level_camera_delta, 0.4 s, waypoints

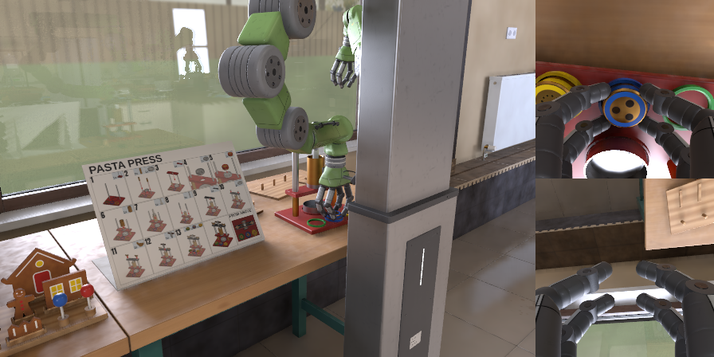R 302 125 1762, -13 97 20, -83 0 -55, 22, tips 18 -19 146, 18 19 147, -18 19 147, -18 -19 147. L 194 473 1217, 0 100 1, -78 1 -62, 26, tips 19 21 146, 18 -21 146, -18 -22 146, -18 22 146. Base. Camera 509, -1 28 96, 100 2 0

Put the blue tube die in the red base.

R500500500500500500501i500500500m500500500r500499500 L500500500500500500516t499510500i500489500m500490500r500510500 B500500500
